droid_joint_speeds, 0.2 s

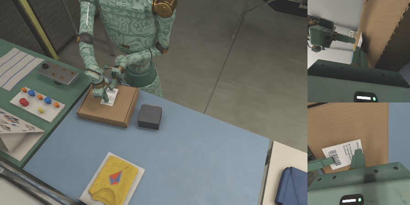R joints 62 -11 -48 53 72 -111 -17, 548 63 97, 8 14 -99, 99 14 10, 0. L joints -1 -1 -42 99 -65 -59 1, 458 46 83, 98 12 -14, -14 -1 -99, 0. Torso joints 368. Base. Camera 1064 586 1060, -51 -23 -83, -37 93 -3

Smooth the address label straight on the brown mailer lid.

[-0.03, 0.00, -0.02, -0.05, -0.05, 0.10, -0.07, 1.00, 0.00, 0.00, 0.00, 0.00, 0.00, 0.00, 0.00, 0.99, 0.000, 0.000, 0.000, 0.00]
